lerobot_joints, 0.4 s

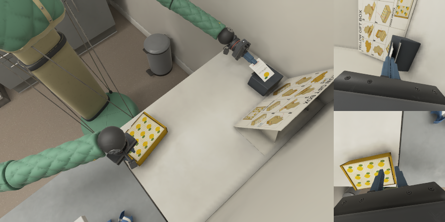R joints 33 38 -54 107 48 -96 54, 661 -164 162, 0 0 -100, -2 -100 0, 30. L joints 13 41 -18 66 -25 19 -25, 870 580 102, 95 -26 -17, -17 5 -99, 0. Torso joints 945. Base. Camera 961 -180 967, -32 30 -90, 81 58 -10
{"right_j1.pos": 32.6, "right_j2.pos": 37.5, "right_j3.pos": -54.1, "right_j4.pos": 107.2, "right_j5.pos": 47.6, "right_j6.pos": -95.5, "right_j7.pos": 54.2, "right_grip.pos": 27, "left_j1.pos": 12.7, "left_j2.pos": 40.6, "left_j3.pos": -18.3, "left_j4.pos": 66.3, "left_j5.pos": -24.9, "left_j6.pos": 18.9, "left_j7.pos": -25.1, "left_grip.pos": 0, "t1.pos": 945.0, "forward.pos": 0.0, "left.pos": 0.0, "turn_left.pos": 0.0}

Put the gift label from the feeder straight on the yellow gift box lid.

{"right_j1.pos": 32.5, "right_j2.pos": 37.5, "right_j3.pos": -54.1, "right_j4.pos": 107.0, "right_j5.pos": 47.7, "right_j6.pos": -95.4, "right_j7.pos": 54.1, "right_grip.pos": 27, "left_j1.pos": 9.4, "left_j2.pos": 44.2, "left_j3.pos": -18.9, "left_j4.pos": 75.5, "left_j5.pos": -24.1, "left_j6.pos": 12.4, "left_j7.pos": -22.1, "left_grip.pos": 0, "t1.pos": 945.1, "forward.pos": 0.0, "left.pos": 0.0, "turn_left.pos": 0.0}
